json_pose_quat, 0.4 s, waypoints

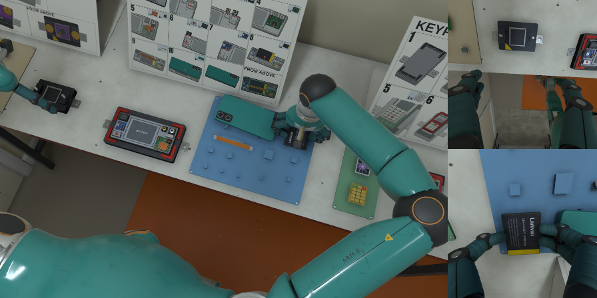R 528 -242 867, 0 0 -100, 0 100 0, 49, tips 0 -34 132, 12 32 132, -12 32 133. L 380 393 990, 1 -1 -100, 0 -100 1, 126, tips 0 75 145, 12 -74 147, -12 -74 147. Base. Camera 134 -175 1794, 31 10 -94, 29 -96 -1
{"right": {"position": [0.528, -0.242, 0.867], "rotation": [0.002, -0.002, -1.000, -0.001], "gripper": 0.049, "thumb": [0.000, -0.034, 0.132], "index": [0.012, 0.032, 0.132], "middle": [-0.012, 0.032, 0.133]}, "left": {"position": [0.380, 0.393, 0.990], "rotation": [0.004, 1.000, 0.000, 0.003], "gripper": 0.126, "thumb": [0.000, 0.075, 0.145], "index": [0.012, -0.074, 0.147], "middle": [-0.012, -0.074, 0.147]}, "base": [0.000, 0.000, 0.000]}

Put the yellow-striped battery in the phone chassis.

{"right": {"position": [0.528, -0.242, 0.880], "gripper": 0.034, "thumb": [0.000, -0.031, 0.131], "index": [0.012, 0.030, 0.132], "middle": [-0.012, 0.030, 0.132]}, "left": {"position": [0.380, 0.392, 0.990]}}
